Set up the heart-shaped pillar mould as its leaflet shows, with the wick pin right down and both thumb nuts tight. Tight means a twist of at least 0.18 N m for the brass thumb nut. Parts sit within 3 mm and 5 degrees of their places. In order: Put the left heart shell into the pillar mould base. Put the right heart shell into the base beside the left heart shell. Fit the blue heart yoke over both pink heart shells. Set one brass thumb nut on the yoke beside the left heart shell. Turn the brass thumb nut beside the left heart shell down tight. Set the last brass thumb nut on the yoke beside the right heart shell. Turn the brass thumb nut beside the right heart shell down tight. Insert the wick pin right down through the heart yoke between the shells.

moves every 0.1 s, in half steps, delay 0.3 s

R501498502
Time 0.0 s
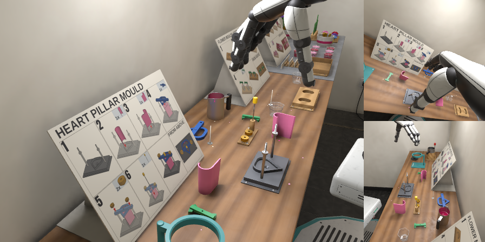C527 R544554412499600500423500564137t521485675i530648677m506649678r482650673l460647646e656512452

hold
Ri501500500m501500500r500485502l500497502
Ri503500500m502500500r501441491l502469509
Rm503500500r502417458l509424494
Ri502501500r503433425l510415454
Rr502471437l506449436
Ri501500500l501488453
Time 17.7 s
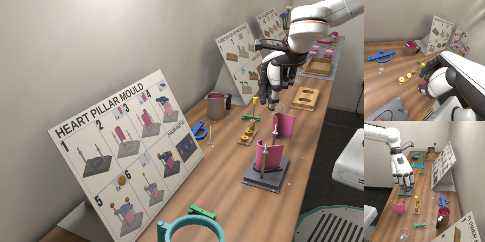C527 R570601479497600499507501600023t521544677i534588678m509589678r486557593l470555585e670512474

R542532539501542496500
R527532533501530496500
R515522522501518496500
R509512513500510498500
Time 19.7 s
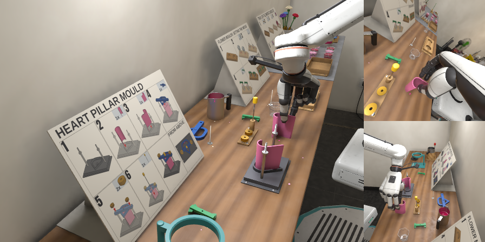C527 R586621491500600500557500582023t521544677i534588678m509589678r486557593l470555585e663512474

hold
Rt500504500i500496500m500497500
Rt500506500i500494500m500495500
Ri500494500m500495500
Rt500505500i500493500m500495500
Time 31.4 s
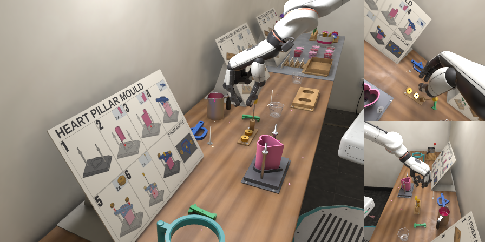C527 R544601481502600501405501532015t521549676i534584678m509584678r486558593l469556584e668490475

R476498513498472501500
R477500511500472502500
R477500511498472501500
R479500511498472501500
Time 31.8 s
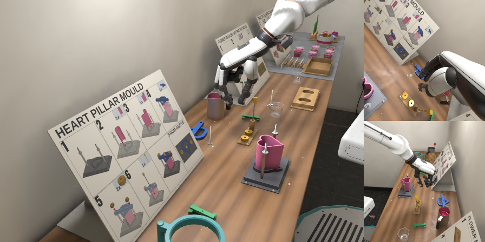C527 R539601484501600501400501509015t521549676i534584678m509584678r486558593l469556584e663490476

R476498513498470501500
R472498512498466501500
R468498515498462501500
R465500516498456501500
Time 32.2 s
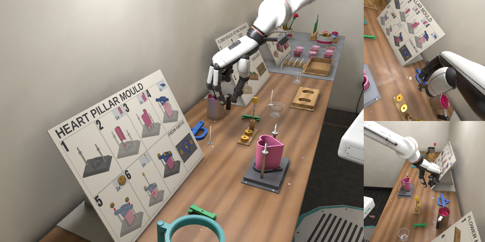C527 R534601486501600501401501487015t521549676i534584678m509584678r486558593l469556584e656491478

R458500519498450501500
R454500520496446501500
R454500520496442499500
R456504520498442500500
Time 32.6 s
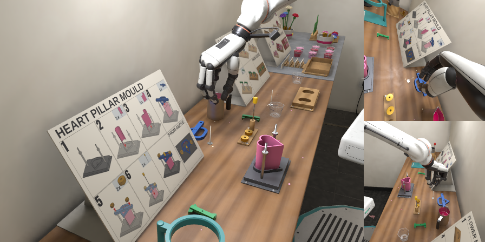C527 R525601489500600501411501454015t521549676i534584678m509584678r486558593l469556584e643495483

R454510522498442501500
R458528519498448500500
R467556517498456500500
R479572511498470500500
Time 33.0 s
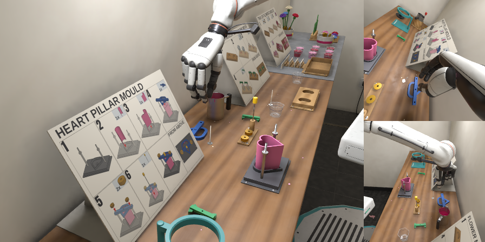C527 R515602493499600501440500420015t521549676i534584678m509584678r486558593l469556584e624506491

R492570506498486500500
R501552502
R504532501
R502516500
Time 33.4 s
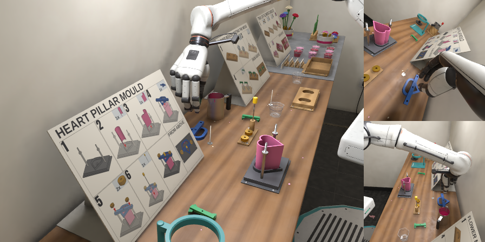C527 R509615496500600500461500408015t521549676i534584678m509584678r486558593l469556584e610519497

R502506500
hold
hold
hold
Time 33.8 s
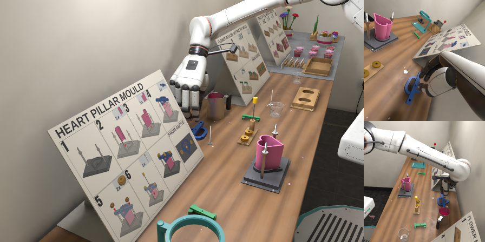C527 R509620496500600499460500408015t521549676i534584678m509584678r486558593l469556584e609520497

hold
R502498499500498500500
hold
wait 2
Rt500498501i499503501
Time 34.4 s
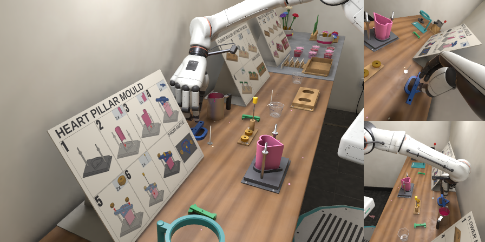C527 R509620496500600500461500408015t521549676i534584678m509584678r486558593l469556584e608520497

Rt500487503i499517504m499493495
Rt500465504i499538504m498476468
Rt500453501i491547500m499478445
Rt501454496i492542495m501488444
Rt501470494i492525494m501501464
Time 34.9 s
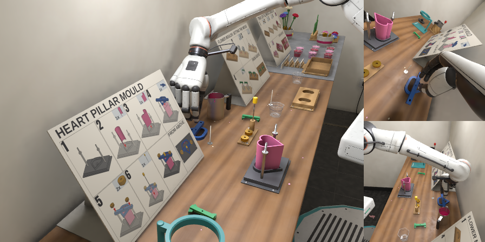C527 R509620496500600500461500408027t521540679i533597681m508579673r486558593l469556584e608520497

Ri495511496
hold
hold
hold
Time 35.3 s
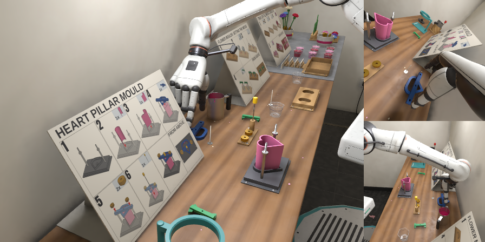C527 R509620496500600500461500408095t522488676i524646677m508561608r486558593l469556584e608520497

hold
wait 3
R503518503
R503540505
R503554505
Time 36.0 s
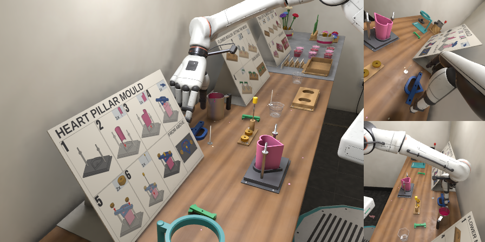C527 R509620496500600500461500408099t522485675i522648676m508561606r486558593l469556584e608520497

R504550501
R504536499
R502522499
R502508500
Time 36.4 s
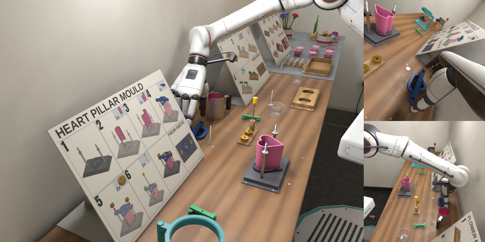C527 R509631497500600499461500408099t522485675i522648676m508561606r486558593l469556584e606524498

hold
hold
hold
R502498500
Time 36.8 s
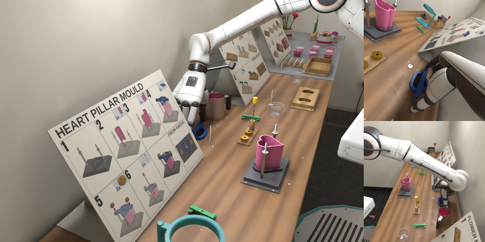C527 R509634496500600500461500408099t522485675i522648676m508561606r486558593l469556584e605525499

hold
Rt500509502i500490502
Rt500511502i500489502
Rt500506501i500495501
Rt500517504i500484504m501500497r500500498l501500499
Rt500529505i500472505m501499495r500500496l501501496
Rt501537505i501463505r500500496
R502494500500502500500m500500495r500500496l501501496
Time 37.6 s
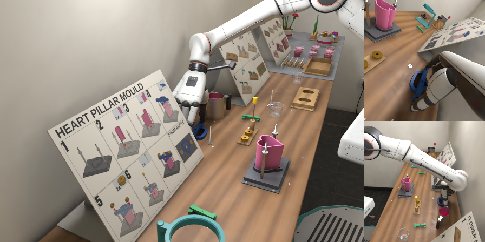C527 R509634496500600500461500408094t522488676i522645677m509562605r486558593l470556584e605525499

R502474500m500500495r500500496l501501497
R505450497500506500500t500536504m500500495r499501496l501501497
R513430489500524500500m500500496r499501496l500501497
R521420480500544500500m500500496r500501496l500501497
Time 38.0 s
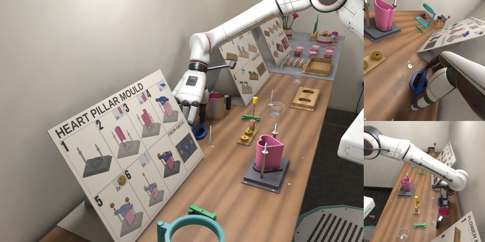C527 R509632496500600500460500408093t522488676i521643677m509561598r486558587l470557579e606524498

R525414475500554500500t501536504m500500496r500501496l500501497
R526416476502556500500
R527418474502556500500m500501497r499502498l500501497
R527418474500554500500
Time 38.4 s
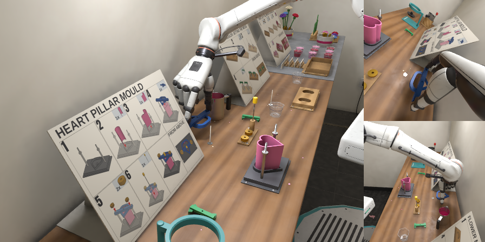C527 R513616493500600499436500423093t521488676i521643677m509561593r486559582l469559575e619509493

R525428475500550500500m500502498r499502498
R525434475502550500500
R522448477502544500500
R522458478502540500500
